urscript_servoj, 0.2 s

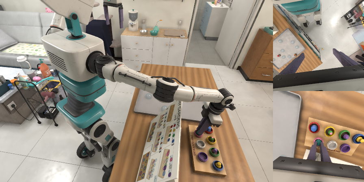R joints 92 87 -113 53 -74 82 17, 284 -700 68, -10 13 -99, -80 -60 0, 16. L joints 143 15 -114 72 140 -101 51, 432 89 468, 0 0 -100, 0 100 0, 128. Torso joints 388. Base. Camera -345 -760 781, 60 50 -63, 64 -77 0
servoj([1.6004, 1.5145, -1.9746, 0.9277, -1.2914, 1.4306, 0.2974]) # right
rq_move(224) # right
servoj([2.5028, 0.2690, -1.9810, 1.2571, 2.4413, -1.7708, 0.8864]) # left
rq_move(0) # left
set_torso([0.388])
set_base([0.000, 0.000, 0.0000])

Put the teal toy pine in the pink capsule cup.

servoj([1.5906, 1.5094, -1.9787, 0.9216, -1.2809, 1.4205, 0.2930]) # right
rq_move(240) # right
servoj([2.5024, 0.2680, -1.9810, 1.2558, 2.4414, -1.7712, 0.8864]) # left
set_base([0.000, 0.000, -0.0005])
